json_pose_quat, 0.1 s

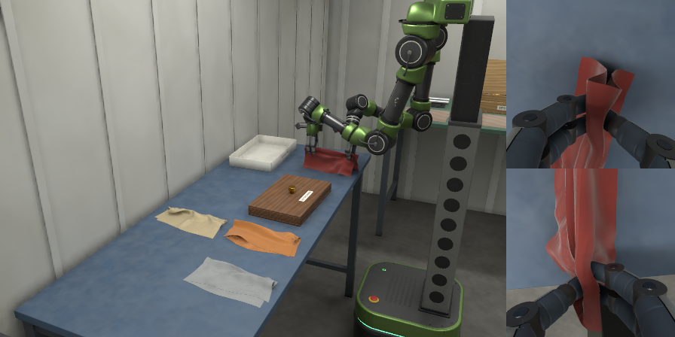R 331 71 944, 1 -1 -100, -1 -100 1, 0, tips 0 -8 146, 12 4 147, -12 5 147. L 505 70 941, 0 1 -100, 0 -100 -1, 0, tips 0 11 145, 12 -3 146, -12 -3 147. Base. Camera -110 2044 1690, 39 -84 -38, -91 -42 -1
{"right": {"position": [0.331, 0.071, 0.944], "rotation": [0.005, 1.000, -0.003, 0.004], "gripper": 0.000, "thumb": [0.000, -0.008, 0.146], "index": [0.012, 0.004, 0.147], "middle": [-0.012, 0.005, 0.147]}, "left": {"position": [0.505, 0.070, 0.941], "rotation": [0.007, -1.000, 0.002, 0.000], "gripper": 0.000, "thumb": [0.000, 0.011, 0.145], "index": [0.012, -0.003, 0.146], "middle": [-0.012, -0.003, 0.147]}, "base": [0.000, 0.000, 0.000]}

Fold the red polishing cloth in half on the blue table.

{"right": {"position": [0.319, 0.072, 0.963], "rotation": [0.007, 1.000, 0.002, 0.000], "thumb": [0.000, 0.014, 0.133], "index": [0.012, -0.015, 0.138], "middle": [-0.012, -0.011, 0.138]}, "left": {"position": [0.494, 0.071, 0.962], "rotation": [0.007, -1.000, 0.001, 0.001], "thumb": [0.000, -0.011, 0.134], "index": [0.012, 0.012, 0.138], "middle": [-0.012, 0.016, 0.138]}}
